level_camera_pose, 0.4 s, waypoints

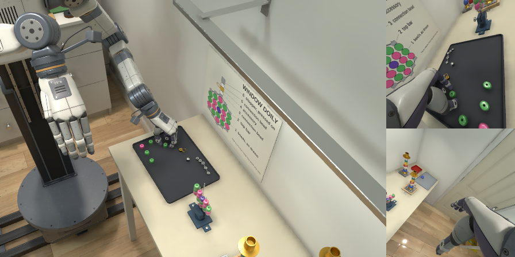R -216 601 523, 0 100 0, 47 0 -88, 96, tips 15 -12 123, 21 106 124, 4 106 125, -13 107 122, -28 104 102. L -47 1074 887, -3 100 -8, -96 0 28, 13, tips 15 -27 124, 15 -67 126, 7 -44 74, -10 -40 66, -21 -39 60. Camera 1095, 4 74 67, 100 -6 0
R446650381500600500547500412096t500500500i500500500m500500500r500500500l500500500 L488769472497600492404500528013t500500500i500500500m500500500r500500500l500500500

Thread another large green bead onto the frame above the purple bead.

L488768472498600492404500528005t500496500i501507500
